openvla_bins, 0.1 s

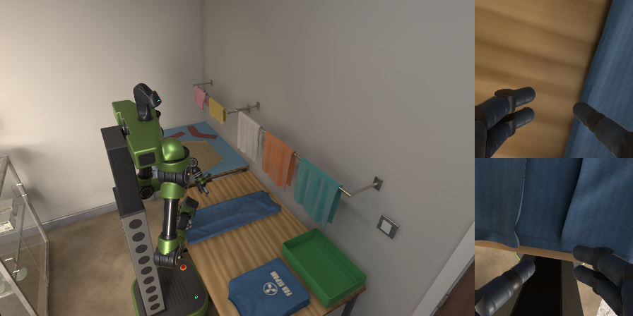R -323 409 1718, -7 82 57, 67 45 -58, 38, tips 0 -28 145, 12 27 146, -12 27 146. L -227 243 1944, 15 79 59, 60 40 -69, 38, tips 0 28 145, 12 -27 147, -12 -27 147. Base. Camera 1349, 3 -84 -54

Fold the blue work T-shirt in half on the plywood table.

134 132 123 129 131 130 77 128 128 128 128 128 128 128 128 128 126 136 119 128 132 132 76 128 128 128 128 128 128 128 128 128 128 128 128
